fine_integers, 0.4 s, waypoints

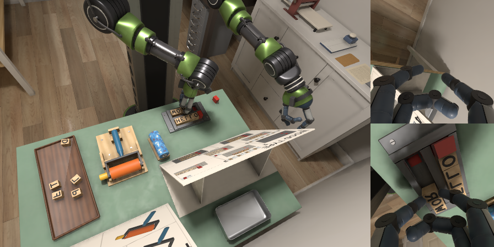R 297 -11 45, 8 -24 -97, 93 -32 15, 0, tips 0 -19 145, 12 18 147, -12 -22 98. L 570 301 146, 48 9 -87, 82 30 48, 8, tips 0 24 146, 12 -23 147, -12 21 97. Base. Camera 726 -272 719, -44 30 -85, 40 91 12
29743,-1135,4499,23726,16656,-1053,28,0,-1905,14549,1151,1831,14672,-1152,-2164,9764,57009,30096,14577,15999,22296,5158,786,0,2441,14585,1151,-2252,14667,-1151,2143,9729,0,0,0

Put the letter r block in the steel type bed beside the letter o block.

29795,-1364,3989,23814,16608,-1040,56,0,-1511,14425,1151,1212,14533,-1151,-2155,9788,57043,30121,14549,16003,22298,5165,734,0,2473,14591,1151,-2230,14655,-1152,2132,9727,-2,13,3
